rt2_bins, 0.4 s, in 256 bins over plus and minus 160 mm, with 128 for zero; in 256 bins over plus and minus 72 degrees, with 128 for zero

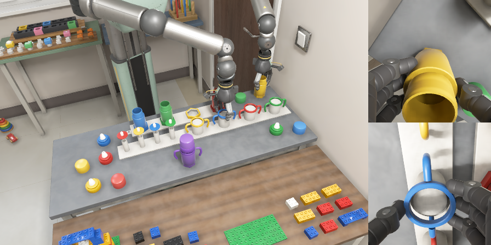R 601 71 82, 0 -1 -100, -93 36 0, 54, tips 0 -36 144, 23 27 146, 0 36 147, -23 27 146. L 558 363 73, 0 0 -100, 26 -96 1, 49, tips 0 35 144, 23 -23 145, 0 -32 147, -23 -22 145. Base. Camera 1294 -616 933, -61 41 -68, 61 79 -7

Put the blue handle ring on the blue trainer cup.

0 114 110 188 128 128 128 176 128 128 128 128 128 128 128 127 128 128 127 128 120 103 167 128 128 128 186 128 128 128 128 128 128 128 128 128 128 128 128 128 128 128
